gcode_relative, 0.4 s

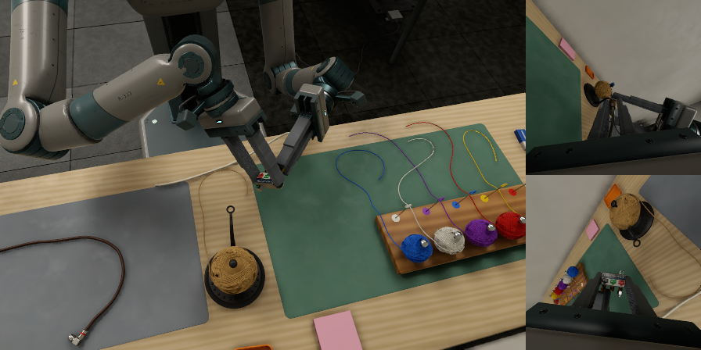R 641 84 917, 56 36 -74, -55 -51 -66, 54. L 627 123 927, 72 -69 -7, -16 -26 95, 17. Base. Camera 941 -34 1519, -45 16 -88, 27 96 4

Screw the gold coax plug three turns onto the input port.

T1 G91 G1 X0.0 Y-0.3 Z0.0 A0.0 B0.0 C0.0 S44.0
T2 G91 G1 X-0.7 Y-0.6 Z0.6 A15.5 B-13.6 C-3.2 S0.3
